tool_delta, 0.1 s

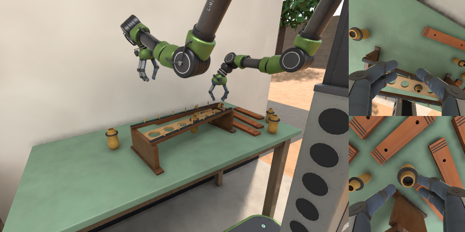R 262 345 1113, 0 100 0, 100 0 -5, 38, tips 0 -28 146, 12 27 146, -12 27 147. L -130 163 923, 0 100 0, 67 0 74, 32, tips 0 25 146, 12 -24 147, -12 -24 147. Base. Camera 475, -2 38 93, 100 4 0

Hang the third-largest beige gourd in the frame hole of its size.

R500500526499500501499t500500500i500500500m500501500 L500500500500500500499t500501499i500500499m500500499
